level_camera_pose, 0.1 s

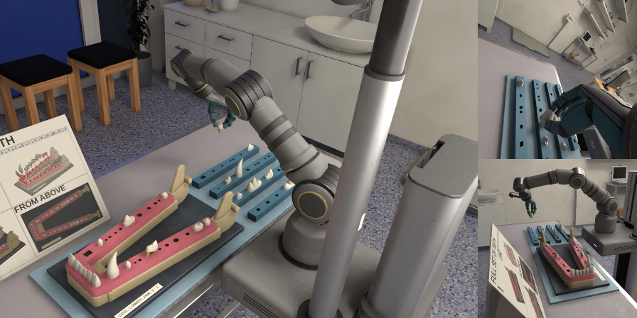R -13 614 1145, 0 100 0, 100 0 7, 15, tips 13 24 104, 20 50 105, 6 51 105. Base. Camera 1608, 4 54 84, 100 -7 0
R497654536500600500600500507015t500500500i500500500m500500500 B500500500

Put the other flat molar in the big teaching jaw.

R484652530500600500589500546000t501506499i499496499m500498499
